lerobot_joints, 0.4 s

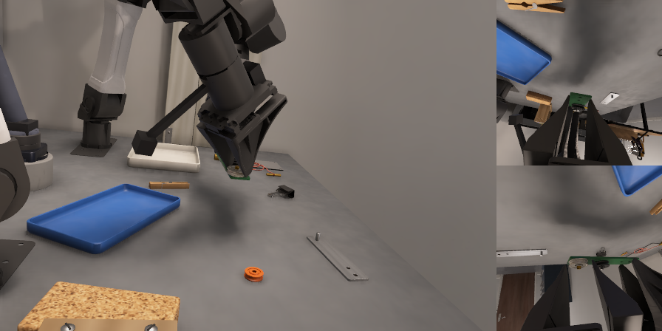R joints 33 -14 130 23 88 2, 332 -116 855, 53 38 -76, -53 85 5, 39. L joints 43 13 100 38 64 -34, 326 -20 859, 3 -62 -78, 100 9 -4, 29. Camera 240 -649 993, 19 95 -24, 98 -16 14
{"right_j1.pos": 32.8, "right_j2.pos": -14.4, "right_j3.pos": 130.1, "right_j4.pos": 23.4, "right_j5.pos": 88.2, "right_j6.pos": 2.5, "right_grip.pos": 52, "left_j1.pos": 43.1, "left_j2.pos": 12.7, "left_j3.pos": 99.7, "left_j4.pos": 38.2, "left_j5.pos": 64.2, "left_j6.pos": -34.2, "left_grip.pos": 38}

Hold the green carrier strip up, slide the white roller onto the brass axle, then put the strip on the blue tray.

{"right_j1.pos": 32.5, "right_j2.pos": -15.8, "right_j3.pos": 128.4, "right_j4.pos": 24.9, "right_j5.pos": 88.2, "right_j6.pos": 2.5, "right_grip.pos": 52, "left_j1.pos": 43.1, "left_j2.pos": 12.7, "left_j3.pos": 99.7, "left_j4.pos": 38.2, "left_j5.pos": 64.2, "left_j6.pos": -34.2, "left_grip.pos": 32}
